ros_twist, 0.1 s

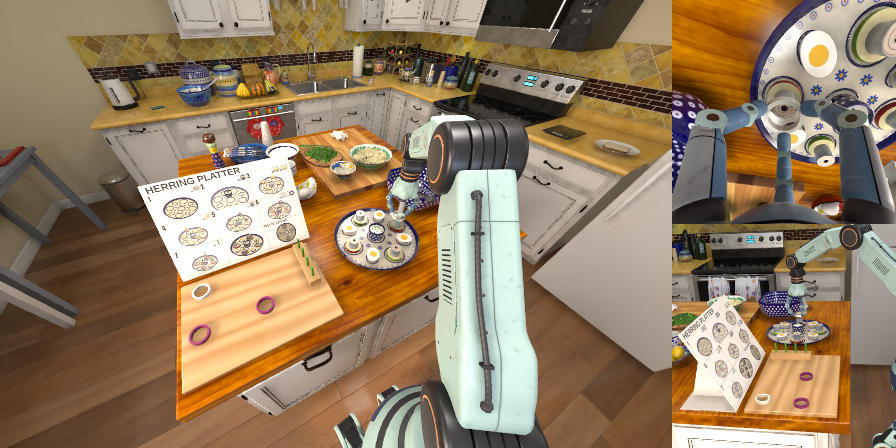R 481 -319 77, -1 1 -100, 28 96 1, 43, tips 0 -30 146, 26 15 146, -25 14 146. Base. Camera 45 171 616, 64 -33 -70, -47 -89 0

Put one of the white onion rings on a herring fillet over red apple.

twist: {linear: {x: -0.002, y: -0.003, z: -0.009}, angular: {x: 0.00, y: 0.00, z: 0.00}}
gripper: {position: 0.028}
thumb: {thumb_x: 0.000, thumb_y: 0.000, thumb_z: 0.000}
index: {index_x: 0.000, index_y: 0.000, index_z: 0.000}
middle: {middle_x: 0.000, middle_y: 0.000, middle_z: 0.000}
cmd_vel: {linear: {x: 0.000, y: 0.000}, angular: {z: 0.00}}
